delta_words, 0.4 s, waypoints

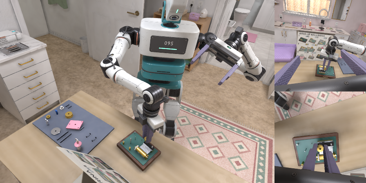R 82 675 505, 0 100 -1, 51 -1 -86, 20. L 307 370 616, -68 30 -67, -73 -29 61, 128. Base. Camera 1562, 3 62 78, 100 -6 0

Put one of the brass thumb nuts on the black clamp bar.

R down 3 tipaway 0 close 6 L right 0 B500500500
